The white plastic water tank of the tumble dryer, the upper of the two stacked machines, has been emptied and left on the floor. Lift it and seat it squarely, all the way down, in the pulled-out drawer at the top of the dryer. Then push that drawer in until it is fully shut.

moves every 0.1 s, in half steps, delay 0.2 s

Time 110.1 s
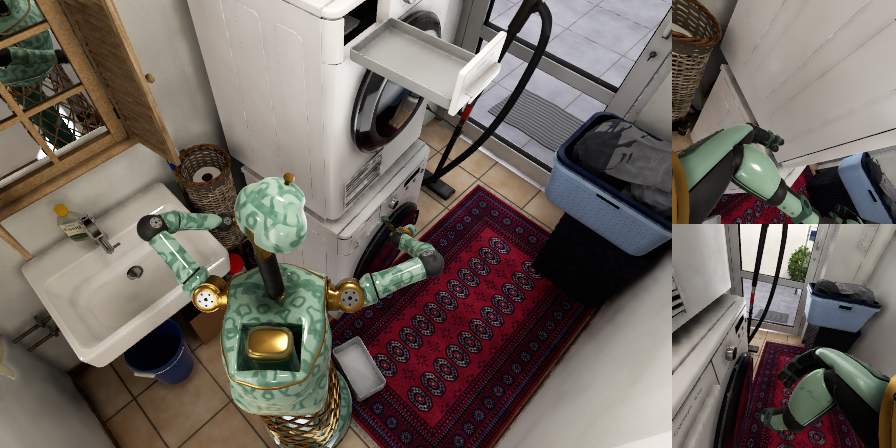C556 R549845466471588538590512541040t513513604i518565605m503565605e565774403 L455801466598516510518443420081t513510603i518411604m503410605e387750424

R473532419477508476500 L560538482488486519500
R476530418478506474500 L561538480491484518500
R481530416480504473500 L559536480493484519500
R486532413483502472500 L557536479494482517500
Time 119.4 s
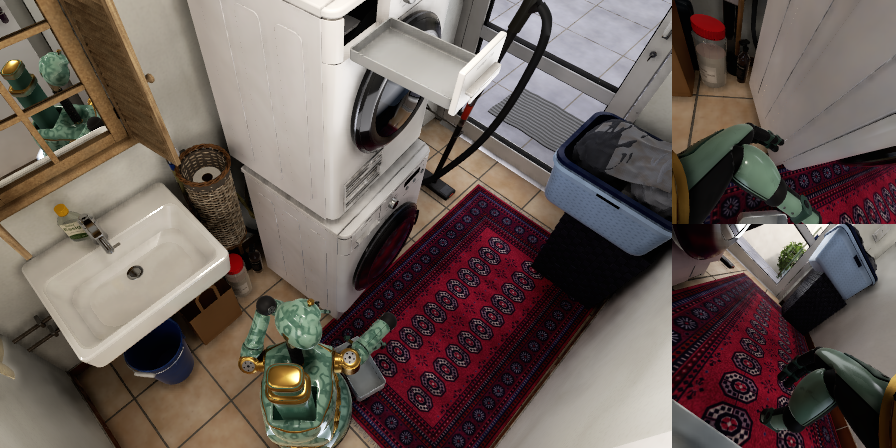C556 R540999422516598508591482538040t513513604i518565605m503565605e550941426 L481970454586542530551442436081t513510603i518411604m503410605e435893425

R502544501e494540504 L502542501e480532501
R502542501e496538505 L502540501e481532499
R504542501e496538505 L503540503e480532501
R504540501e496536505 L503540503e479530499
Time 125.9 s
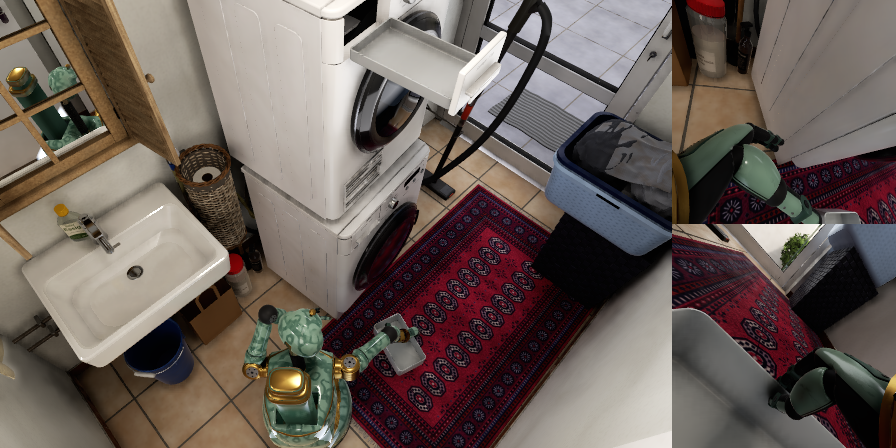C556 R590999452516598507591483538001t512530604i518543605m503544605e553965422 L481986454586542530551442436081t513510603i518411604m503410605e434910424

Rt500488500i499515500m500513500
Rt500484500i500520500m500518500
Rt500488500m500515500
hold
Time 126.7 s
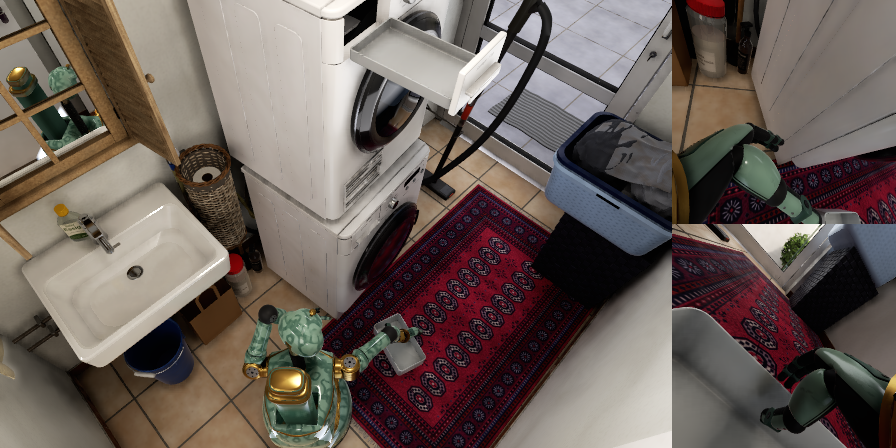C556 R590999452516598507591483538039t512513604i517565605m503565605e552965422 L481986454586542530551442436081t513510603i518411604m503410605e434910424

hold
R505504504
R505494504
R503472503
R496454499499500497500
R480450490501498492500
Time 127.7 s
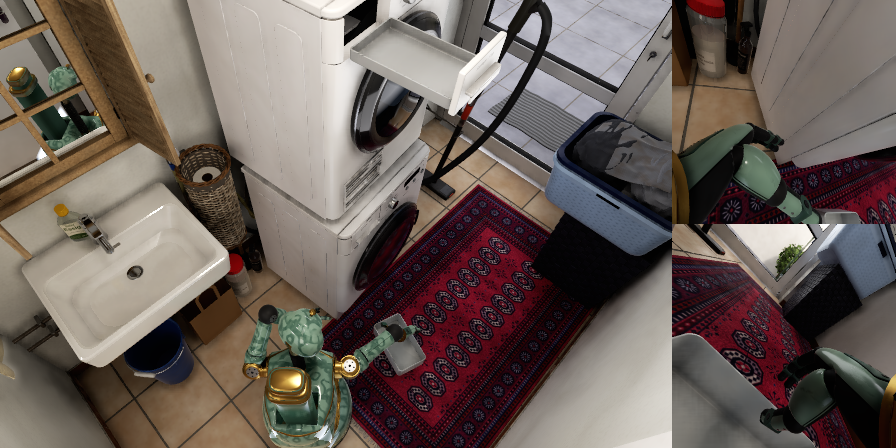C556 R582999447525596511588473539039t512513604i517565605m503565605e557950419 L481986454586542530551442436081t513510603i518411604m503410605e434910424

R421500461512496475500e473532532
R424510465511496476500
R429516467510496480500
R448516474506496485500
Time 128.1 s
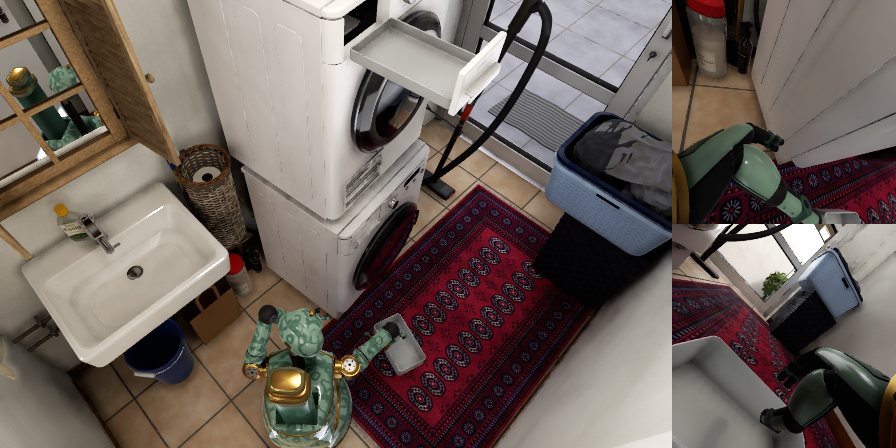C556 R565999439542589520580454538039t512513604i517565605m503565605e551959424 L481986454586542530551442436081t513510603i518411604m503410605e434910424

R468512483504498491500
R483510494
hold
R502506501500500500500
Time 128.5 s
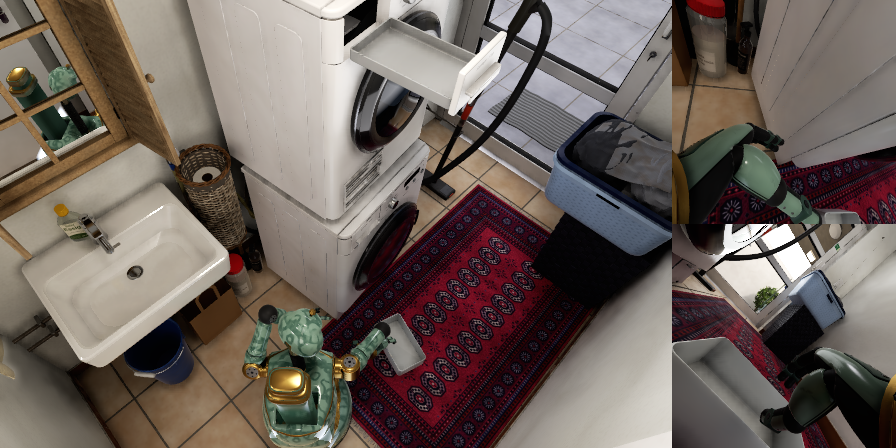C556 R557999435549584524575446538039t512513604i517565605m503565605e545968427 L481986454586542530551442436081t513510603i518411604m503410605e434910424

R502506501
hold
hold
hold
R499516502t501506500i500495500m501495500
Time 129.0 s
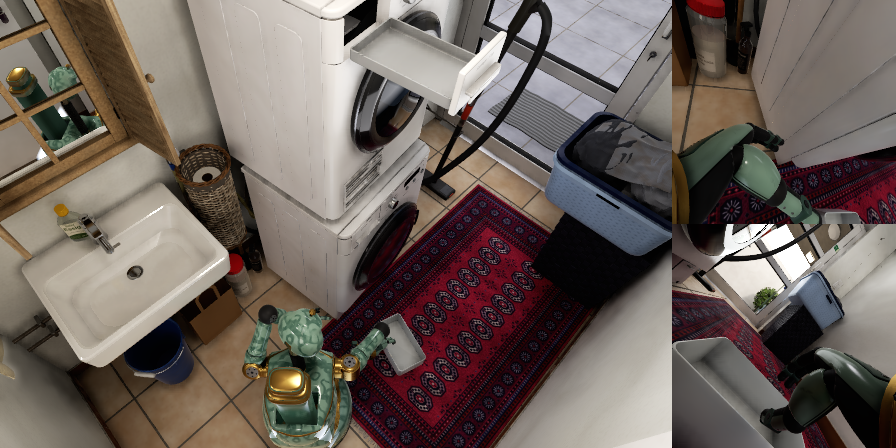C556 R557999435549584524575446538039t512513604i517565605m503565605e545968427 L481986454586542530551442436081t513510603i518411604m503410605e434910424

R497530501
R497544501t500505500i500495500m500495500
R499554502t500504500i500495500m500495500
R500554500t500503500i500495500m500496500
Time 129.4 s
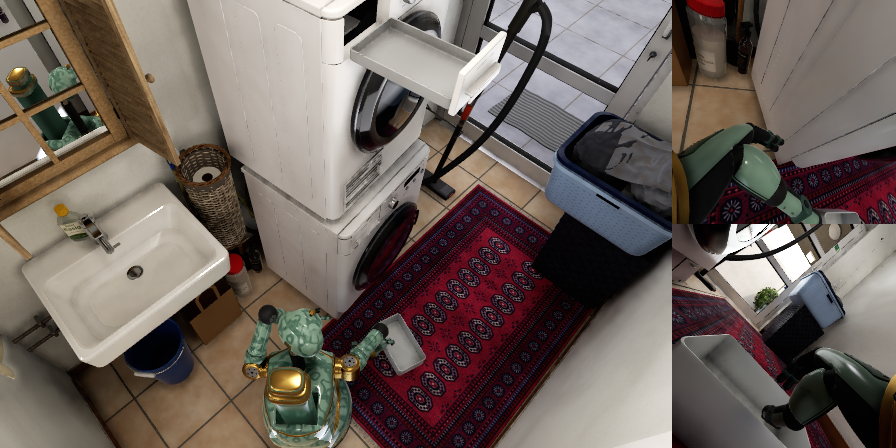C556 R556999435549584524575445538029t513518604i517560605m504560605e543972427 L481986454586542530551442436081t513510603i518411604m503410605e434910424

R500548500t500503500i500495500m500495500
R500536500t500503500i500495500m500495500
R500526500t500504500i500495500m500495500
R499516502t500504500i500494500m500495500
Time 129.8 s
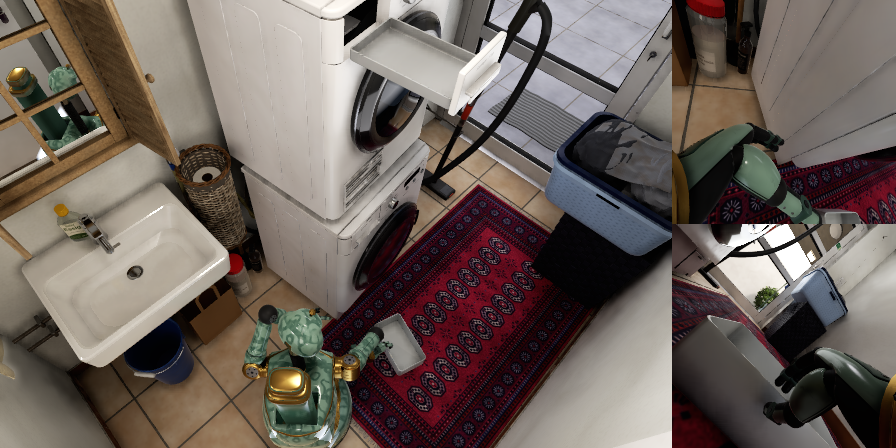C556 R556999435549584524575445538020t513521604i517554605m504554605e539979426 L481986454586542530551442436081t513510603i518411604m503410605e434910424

Rt500504500i500494500m500495500
Rt500504500i500494500m500495500
Rt500504500i500494500m500495500
Rt500504500i500499499m500495500
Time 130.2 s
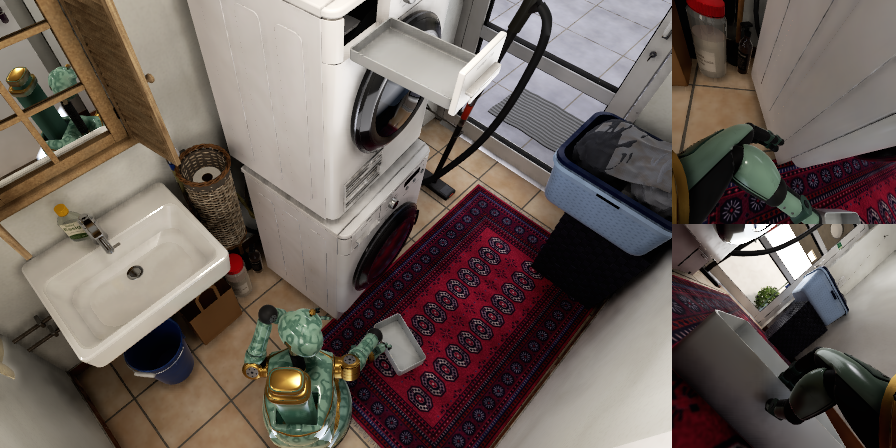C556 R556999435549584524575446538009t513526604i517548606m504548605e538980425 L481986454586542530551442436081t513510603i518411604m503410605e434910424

Rt500504500m500495500
Rt499500500i500498499m500500499
Rt500506498i500493498m500499498
Rt501511496i500489497m500497498
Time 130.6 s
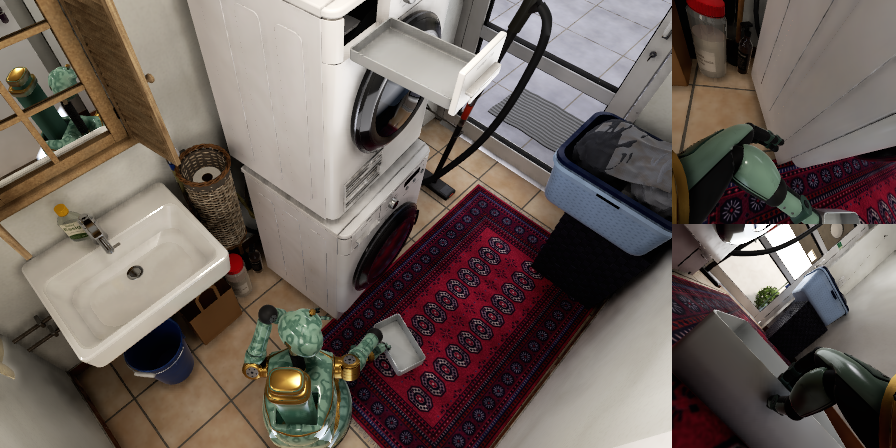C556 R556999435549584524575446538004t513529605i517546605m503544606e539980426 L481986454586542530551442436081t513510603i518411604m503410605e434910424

Rt502515495i499488496m500495498
Rt501514495
R502502501i499488496 L502500501
R502496501t502515494e504484501 L502494501e483484500
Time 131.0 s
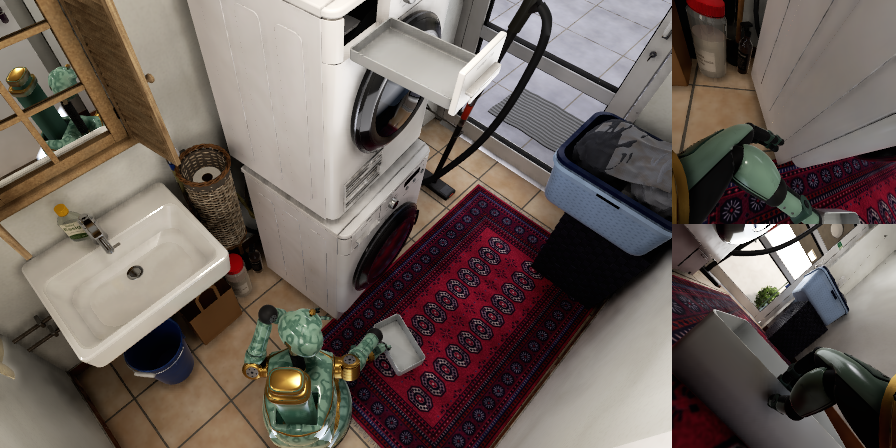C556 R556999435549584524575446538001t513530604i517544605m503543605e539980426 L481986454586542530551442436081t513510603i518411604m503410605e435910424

R500490500e504478501 L503486503e482476502
R500482500e501472503 L503480503e481472504
R502476501e500464504 L502474501e481466504
R502470501i497493496m501496498e500458504 L502468501e482460502
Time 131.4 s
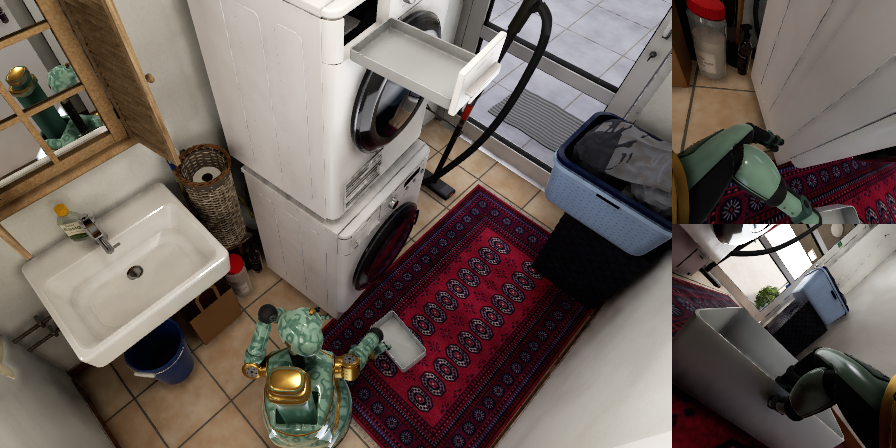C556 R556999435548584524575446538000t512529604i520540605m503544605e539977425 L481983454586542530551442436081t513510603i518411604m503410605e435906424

R500464500e500454504 L503462503e480454501
R500458500t507516495i497494497m501493497e502450505 L503458503e479450499
R502454501e504446506 L502452501e477446493
R501456503503502499500e504448506 L502454501e476448495
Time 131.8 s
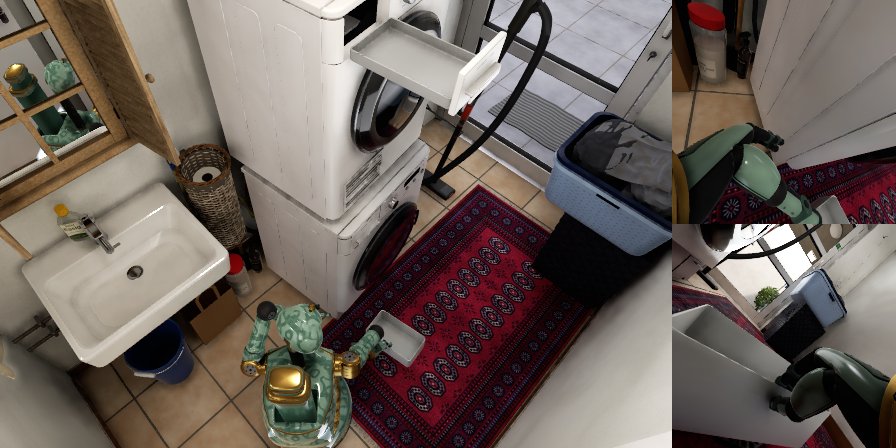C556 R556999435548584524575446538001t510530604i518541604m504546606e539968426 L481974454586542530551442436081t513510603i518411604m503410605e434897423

R501464503e501454503 L503462503e478454500
R502468501e499456502 L503466503e480456503
R500468500e499454504 L503464503e480456503
R500466500e499454504 L503462503e478454502
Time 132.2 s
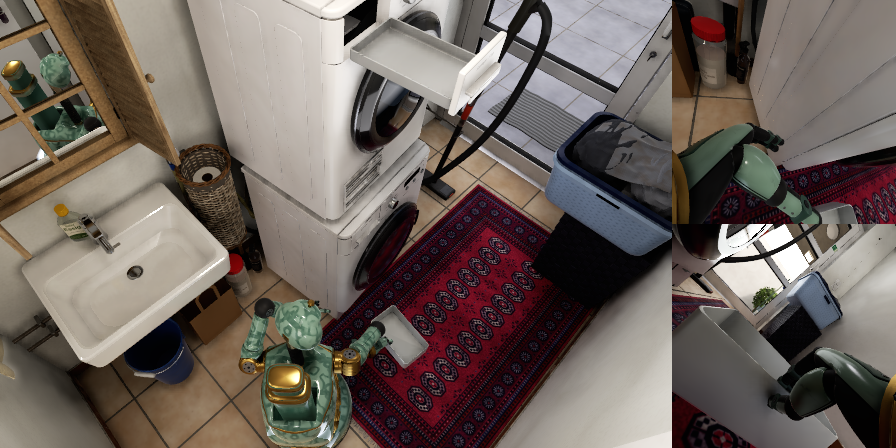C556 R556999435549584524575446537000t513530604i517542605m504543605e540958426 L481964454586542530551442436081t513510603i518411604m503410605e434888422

R500464500t504516494i499490496m499497498e500452504 L502462501e478454502
R502462501e500452504 L502462501e478452500
R501464503e500454504 L503462503e478454502
R501468503e499456504 L503464503e477456504
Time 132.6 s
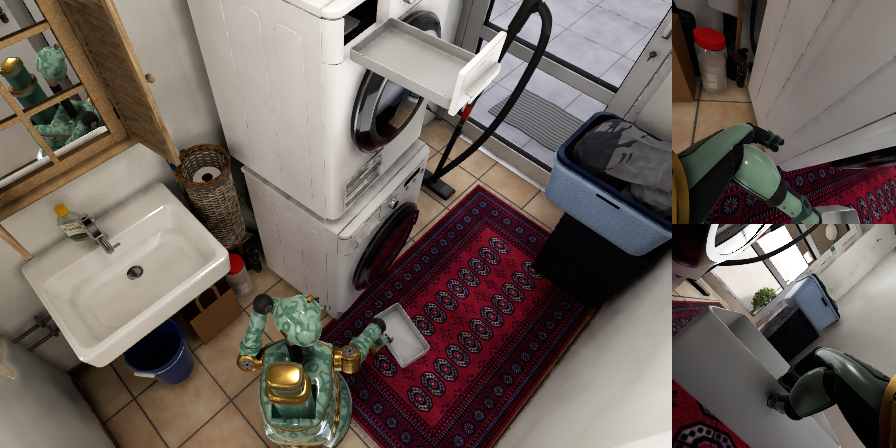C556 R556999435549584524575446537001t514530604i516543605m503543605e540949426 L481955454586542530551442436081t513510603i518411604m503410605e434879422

R502466501e499454504 L503462503e478454502
R500464500e499454504 L503462503e478452502
R500462500e500452504 L503460503e476452502
R502464501t502515494e498454506 L503462503e476452502
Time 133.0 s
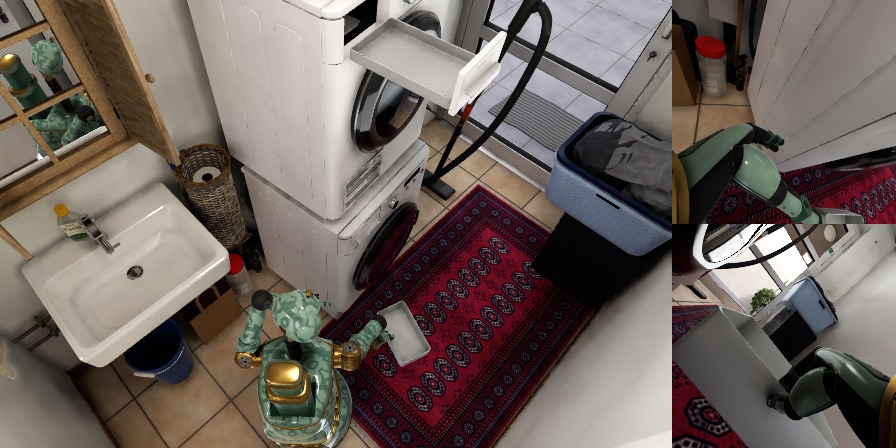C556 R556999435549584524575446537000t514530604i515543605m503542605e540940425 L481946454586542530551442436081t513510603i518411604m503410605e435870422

R501466503e498454506 L503464503e476454502
R501466503e499456504 L503464503e476454502
R502466501e499456504 L503462503e475454503
R502466501e496456505 L503462503e475454503
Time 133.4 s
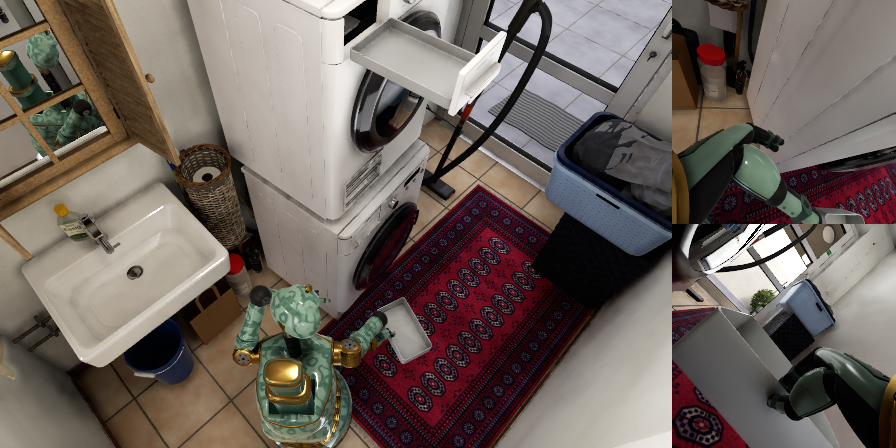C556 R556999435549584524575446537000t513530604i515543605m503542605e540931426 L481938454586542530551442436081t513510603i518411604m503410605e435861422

R500466500e496456505 L503464503e475454503
R499466502e499456504 L503464503e475454503
R501468503e497458503 L503464503e475454503
R502464501e498456506 L503462503e474452501
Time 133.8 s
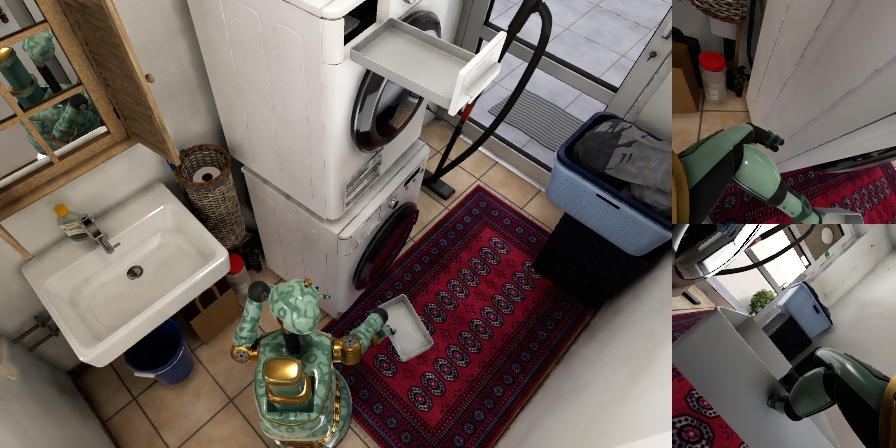C556 R556992435549584524575446537000t513530604i515543605m503542605e540923425 L481929454586542530551442436081t513510603i518411604m503410605e435853422

R502464501e498456506 L503462503e474452501
R502466501t501515494i501489495e496458505 L503464503e473454505
R502470501e496460505 L503466503e474456505
R502468501e496458505 L503462503e473452503
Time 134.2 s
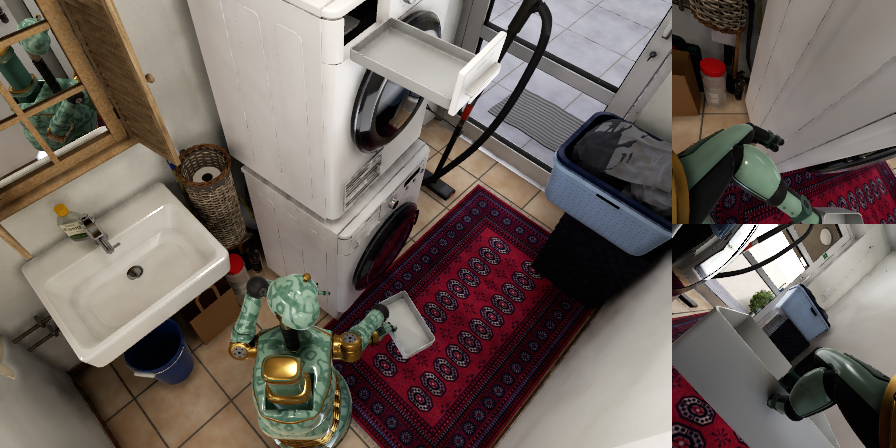C556 R556983435549584524575446537000t513530604i516542605m503542605e540914426 L481920454586542530551442436081t513510603i518411604m503410605e435844422

R501464503e496454505 L503460503e473450503
R501464503e496454505 L505462504e473450505
R501466503e496456505 L504464506e473452505
R502464501e498456506 L502460505e471450502
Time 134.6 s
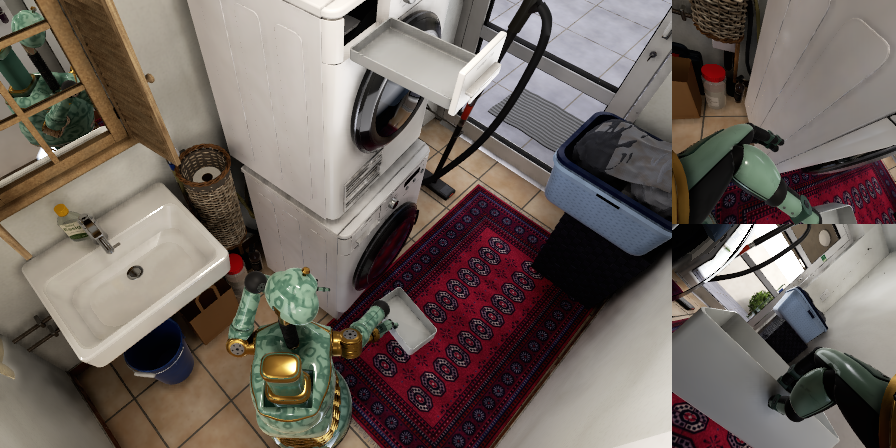C556 R556974435549584524575446537000t512530604i517542605m503544605e540905426 L481911454586542530550442436081t513510603i518411604m503410605e435835422

R502462501e498454506 L503458503e470448501
R502464501e496456505 L503460503e471450502
R501464503e496456505 L502462505e471452502
R501468503e494460504 L504464506e473454505
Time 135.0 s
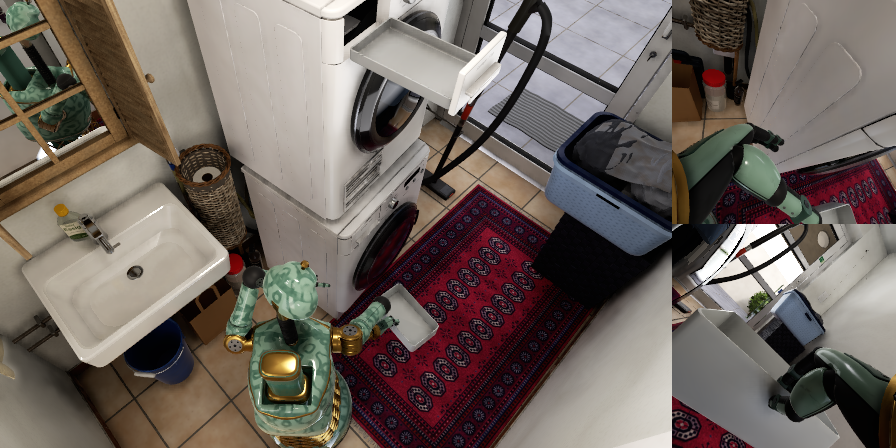C556 R556965435549584524575446537000t512530604i517542605m503544605e540896425 L481902454586542530550442436081t513510603i518411604m503410605e435826422

R502466501e494458504 L505462504e471452504
R502466501e494458504 L503462503e471452504
R501468503e494460504 L503466503e472454506
R501474503t504515495i500491497e490464503 L502472505e474458512
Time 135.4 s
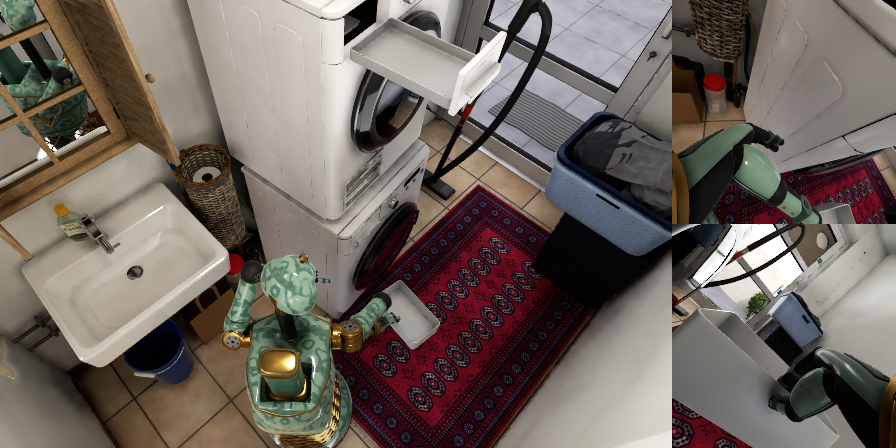C556 R556956435549584524575446537000t512530604i517542605m503544605e540887425 L481893454586542530550442436081t513510603i518411604m503410605e435817422

R502482501e490472503 L504478506e474464512
R502488501e492480503 L505484504e471472508
R501494503 L503490503e469480503
R501500503 L502496505
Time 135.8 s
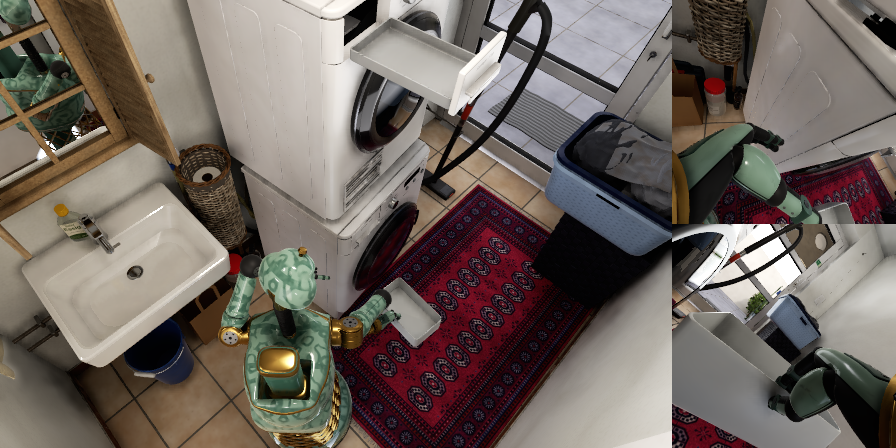C556 R556951435549584524575446537001t511529604i519542605m503544605e540881425 L481888454586542530550442436081t513510603i518411604m503410605e436811424

hold
Rt506517494i498492496
hold
hold
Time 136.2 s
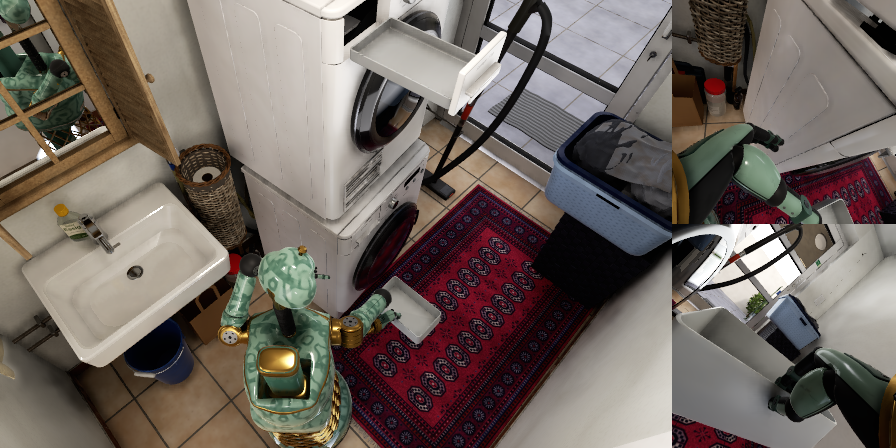C556 R556950435549584524575446537001t511529604i519541605m503544605e540880425 L481887454586542530550442436081t513510603i518411604m503410605e436811424

R514492503501504498500
R525478507501510498500t505515495
R541456511501520498500
R556436515501526496500t505514495
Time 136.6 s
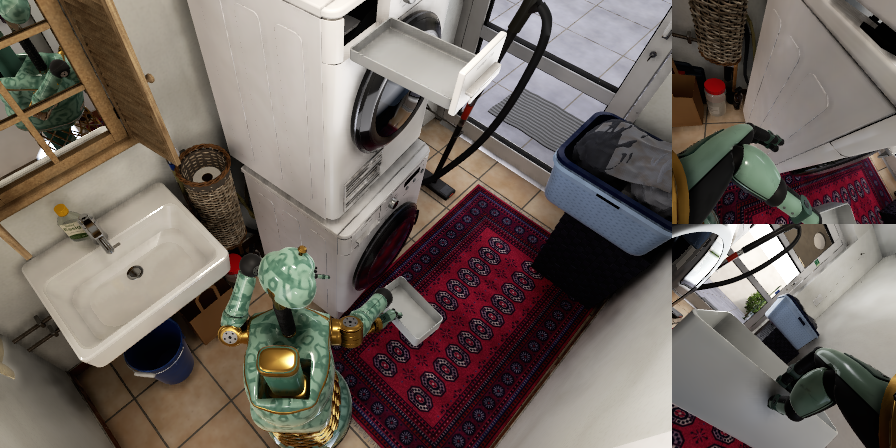C556 R559947435550584523576445534001t512529604i518541605m503544605e542877425 L481887454586542530550442436081t513510603i518411604m503410605e436811424

R561422519501528498500
R559414520501528498500t505513495
R554410521501528498500
R550410521500526500500
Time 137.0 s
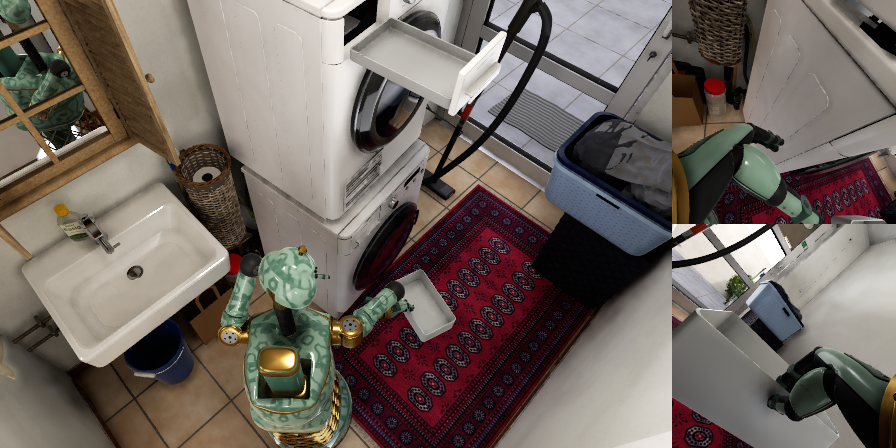C556 R571930438554583512581445518001t513529604i518542605m503544605e552860423 L481887454586542530550442436081t513510603i518411604m503410605e436811424

R544408519499524502500
R542406520499522502500e529432447
R537404521501518503500e520440448
R533402519501516503500e504432461
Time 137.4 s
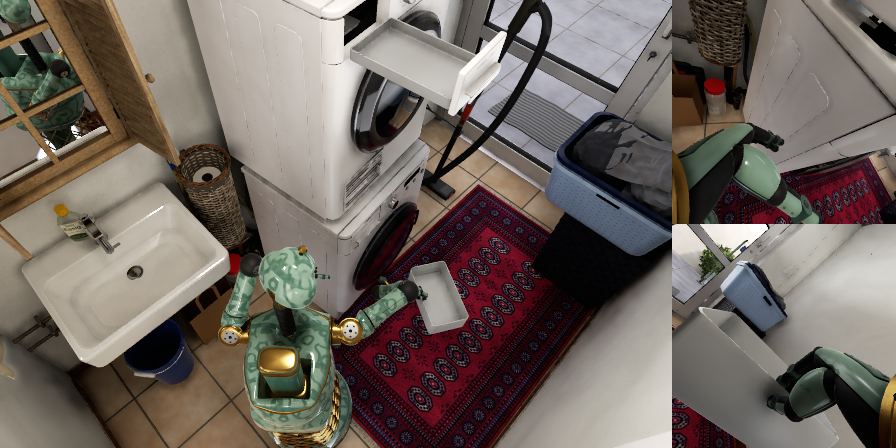C556 R580908442553585502585447503001t513529604i518542605m503544605e560844413 L481887454586542530550442436081t513510603i518411604m503410605e436811424

R532400518499516502500e489422472
R530398518499516502500e487428473
R528398517501514503500e487438467
R526398516501510503500e486446469
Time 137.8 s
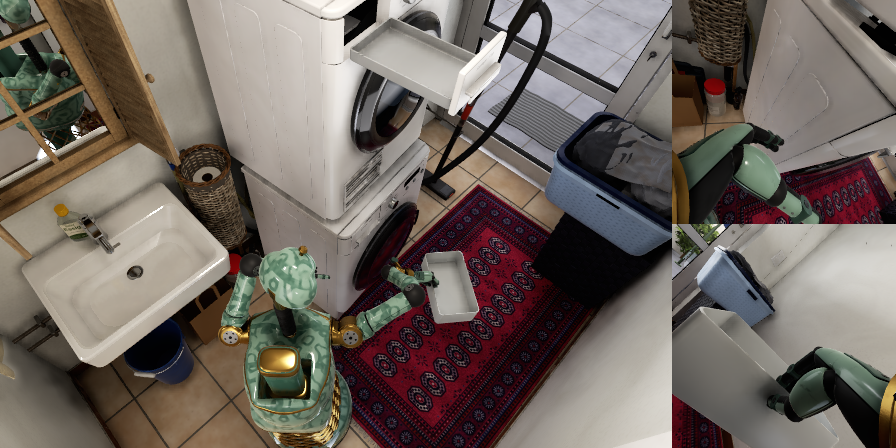C556 R587885444550586495586450493001t513529604i518542605m503544605e560832406 L481887454586542530550442436081t513510603i518411604m503410605e436811424

R522398515502508501500
R520396514500506500500
R519396512500504500500
R518396509500504500500
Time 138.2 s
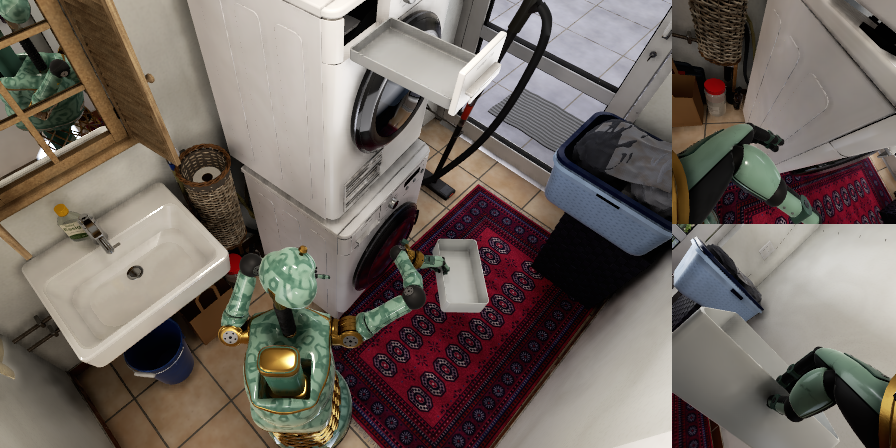C556 R591862446548588493587452487001t514529604i518542605m503543605e558823401 L481887454586542530550442436081t513510603i518411604m503410605e436811424

R517394506499502497500
R516394504t503513496
R515396501500498496500
R513396499498496493500e470462482
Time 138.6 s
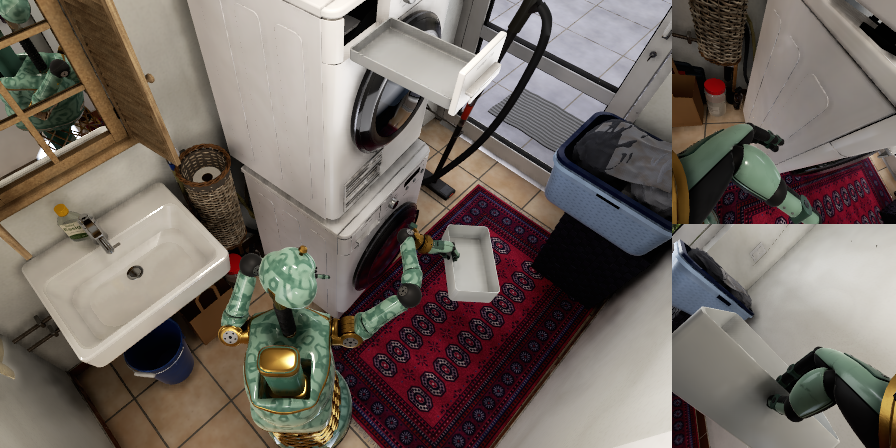C556 R594838446548588492586452486001t513529604i518542605m503543605e553816399 L481887454586542530550442436081t513510603i518411604m503410605e436811424

R513394494500494489500e479472481
R512396490500492489500e481476482
R510396485499490487500e481476482
R508398479497490484500e481476482
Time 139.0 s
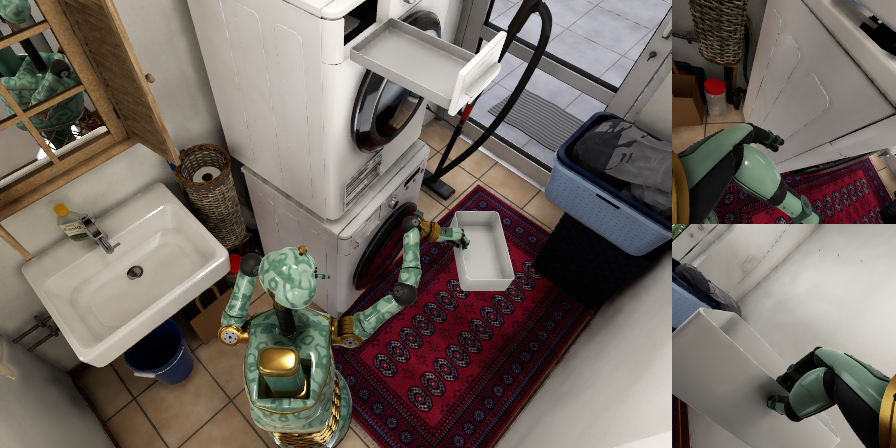C556 R597814443553585494584447489001t513529604i518541605m503543605e550812399 L481887454586542530550442436081t513510603i518411604m503410605e436811424

R507400475497490480500e484478481
R505400470498490478500e484478479
R502402462498492476500e485480477
R499406457497492473500e485480477
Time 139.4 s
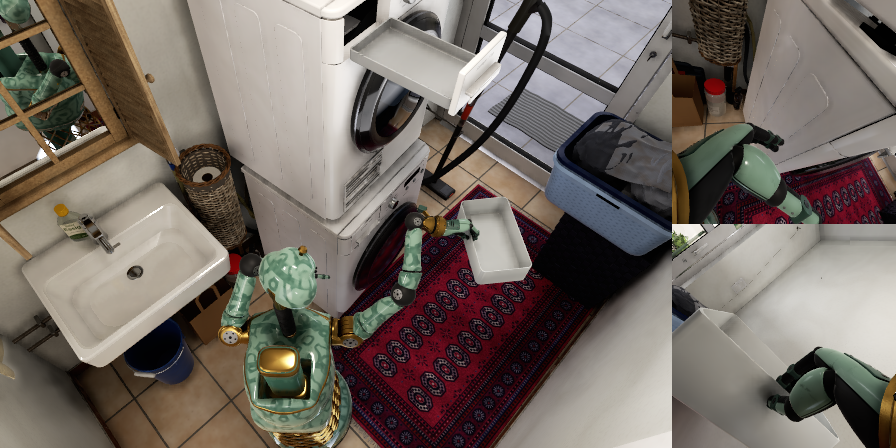C556 R598792436563577497577437496001t513529604i518541605m503543605e549811398 L481887454586542530550442436081t513510603i518411604m503410605e436811424

R496410454498496471500e483482478
R491412450498498471500e480478480
R486414448498502471500e477474483
R481416448499506470500e472472485
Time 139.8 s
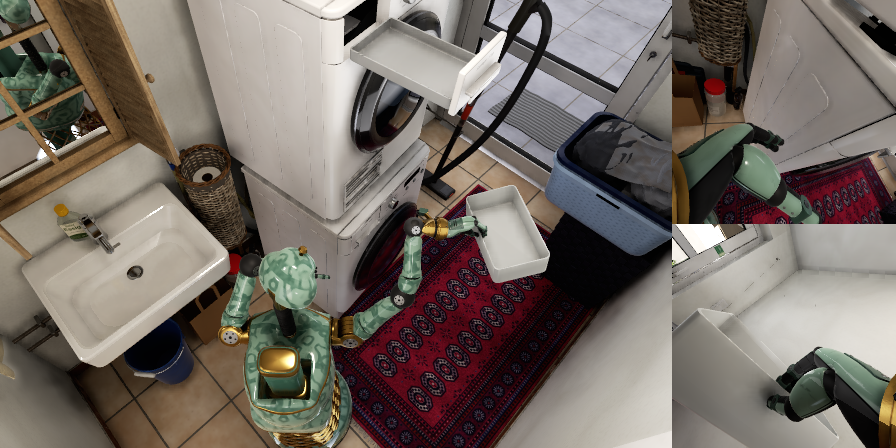C556 R596771424577564499564423500001t513529604i518541605m503543605e548809396 L481887454586542530550442436081t513510603i518411604m503410605e436811424

R476420450500510472500e459466489
R475428452498514476500e452464492
R480446467498512482500e455468494
R489466483498508489500e462474492
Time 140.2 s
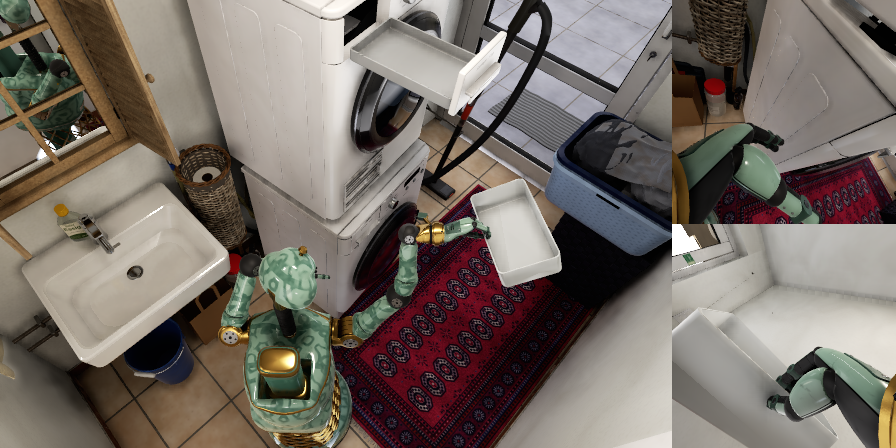C556 R591753411588548493548412496001t513529604i518541605m503544605e543806396 L481887454586542530550442436081t513510603i518411604m503410605e436811424

R500484496498506493500e469480491
hold
hold
hold
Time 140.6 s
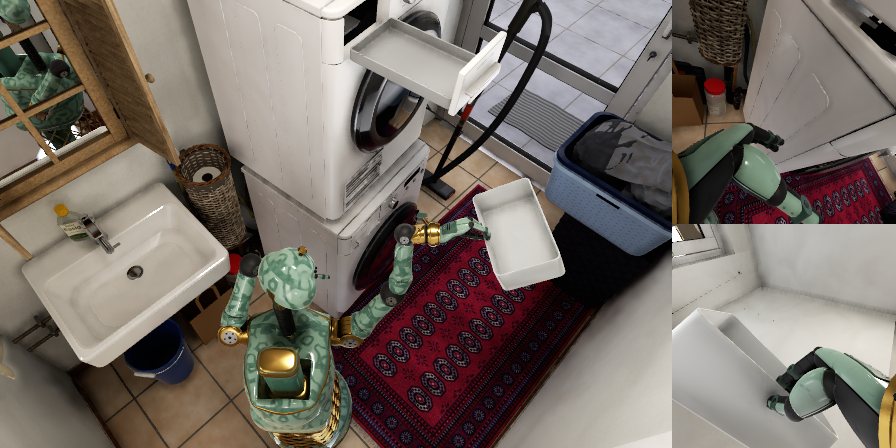C556 R589749408590543489543410495001t513529604i518541605m503544605e541804396 L481887454586542530550442436081t513510603i518411604m503410605e436811424

hold
hold
hold
R505494504e479480488 L505496504
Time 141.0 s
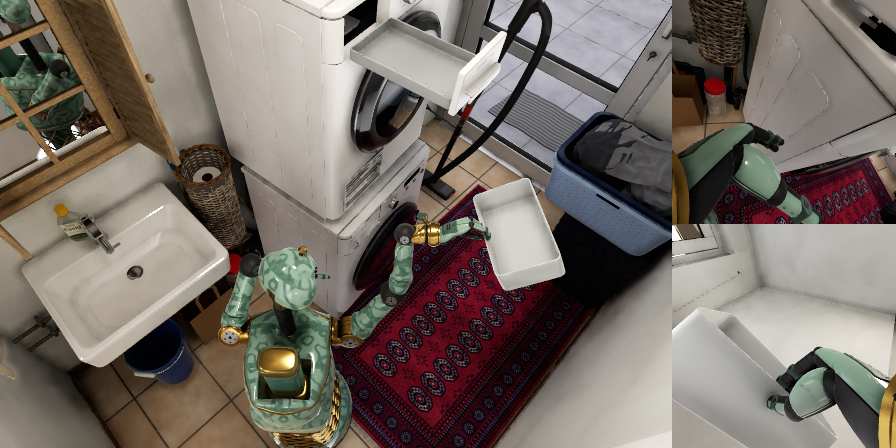C556 R589749408590543489543410495001t513529604i518541605m503544605e541804396 L481887454586542530550442436081t513510603i518411604m503410605e436811424

R503486503e478470490 L505490504e471478502
R503480503e478464490 L502484505e471472504
R504474506e481460488 L502478505e471466504
R504468506e481452488 L504470506e471458504
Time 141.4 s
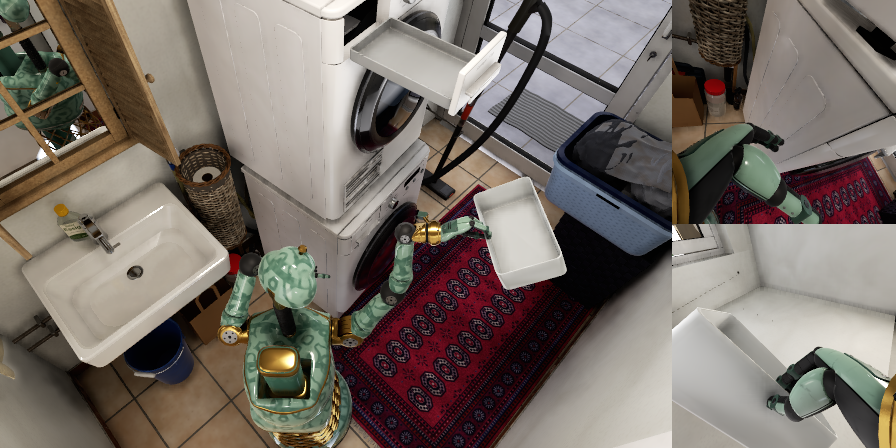C556 R589746408590543489543410495001t513529604i518541605m503544605e541801396 L481884454586542530550442436081t513510603i518411604m503410605e436808423

R504462506e479448488 L505466504e471454502
R505458504e471442491 L505460504e470448499
R503450503e459438495 L502454505e465444495
R502450505e457436494 L502454505e465444495
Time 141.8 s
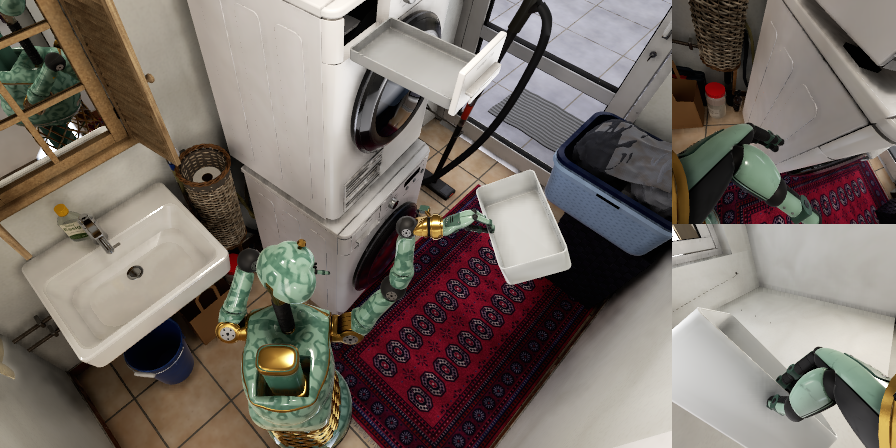C556 R589738408590543489543410495001t513529604i518541605m503544605e540793396 L481876454586542530550442436081t513510603i518411604m503410605e436800423

R502456505e472444489 L502462505e470450501
R504458506e476446489 L504464506e469450503
R506460507e476446489 L506462507e467450502
R506462507e482448487 L504464506e468452505
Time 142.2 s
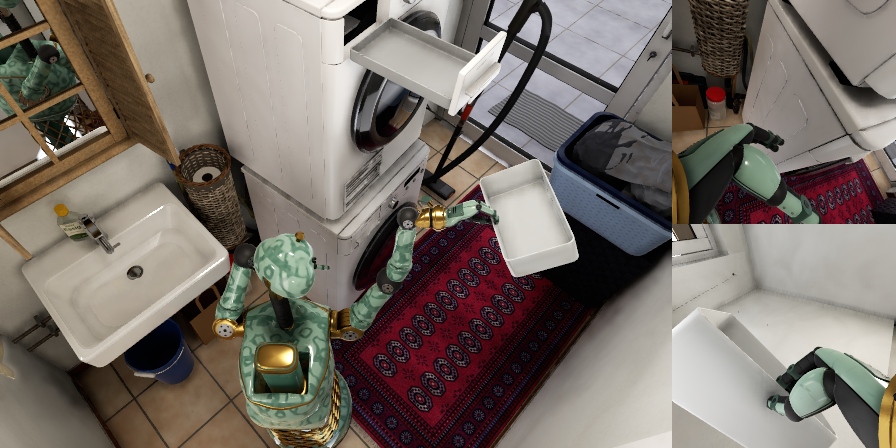C556 R589728408590543489543410495001t513528604i518541605m503544605e537783397 L481866454586542530550442436081t513510603i518411604m503410605e436790422

R505460504e482448487 L504464506e468452505
R505456504e475444486 L504462506e467450502
R504458506e480446486 L502464505e468450505
R504458506e477444487 L502462505e466450504
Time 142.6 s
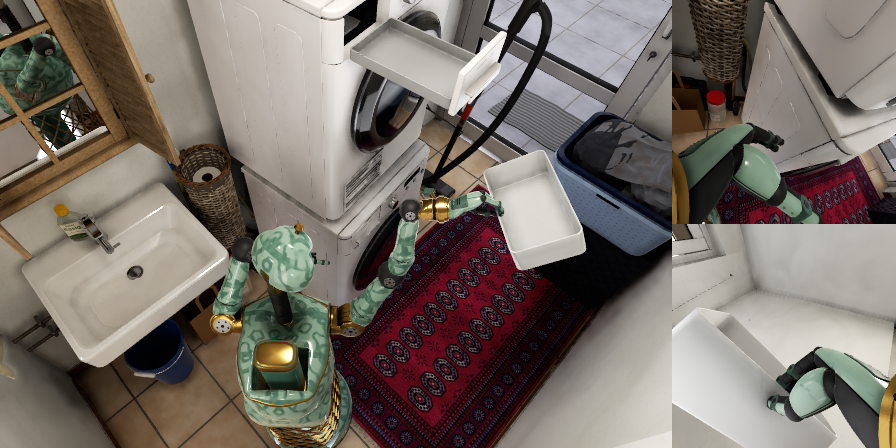C556 R589719408590543489543410495001t513529604i518541605m503544605e537775397 L481858454586542530550442436081t513510603i518411604m503410605e436782422

R506458507e477446487 L504462506e466450504
R504456506t505514495m501495497e473444487 L504460506e467448502
R504456506e475444488 L504462506e467448502
R504458506e480446486 L503464508e466450504
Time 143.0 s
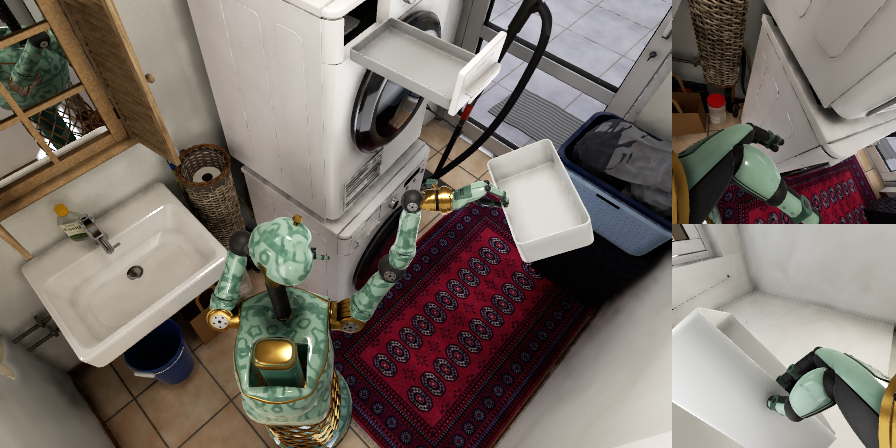C556 R589711408590543489543410495001t513529604i518541605m503544605e537766397 L481849454586542530550442436081t513510603i518411604m503410605e436773422

R506458507e480446484 L503464508e466452504
R507458505e480446486 L504464506e466450504
R505454504m500496498e470442489 L504460506e465448502
R504454506e470442489 L504460506e463448501
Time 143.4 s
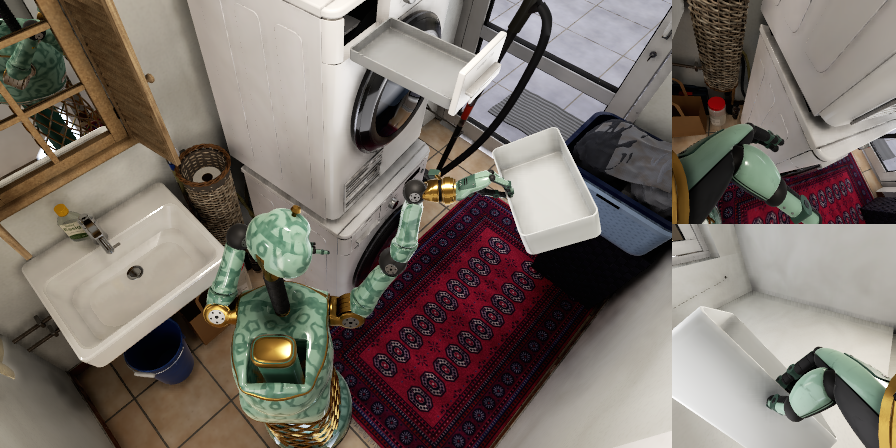C556 R589702408590543489543410495001t514529604i518541605m504543605e538757397 L481840454586542530550442436081t513510603i518411604m503410605e436764422

R503456508e475444486 L504462506e464450504
R506458507e478446485 L503464508e464450505
R506458507e478446485 L503464508e464450505
R506458507e478446485 L504464506e464450505
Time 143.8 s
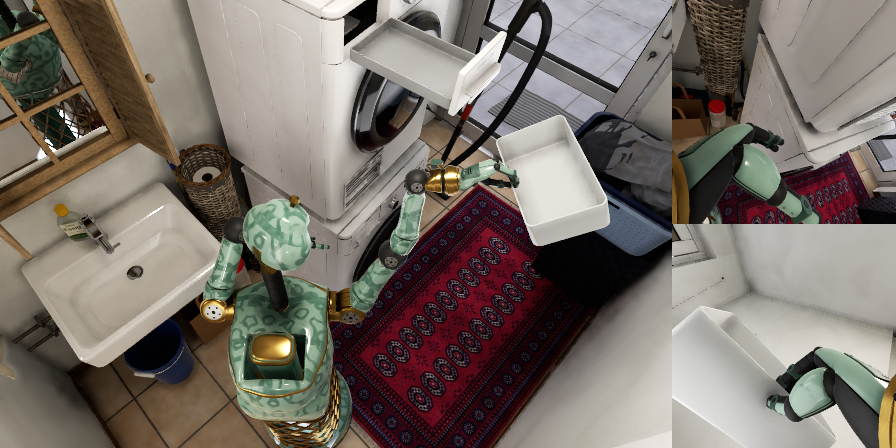C556 R589693408590543489543410495001t514529604i518541605m503544605e537748398 L481831454586542530550442436081t513510603i518411604m503410605e436755422

R506458507e478446485 L504464506e464450504
R506458507e478446485 L503464508e464450504
R504458506e480446484 L503466508e464450505
R504454506e473444486 L503464508e462450505
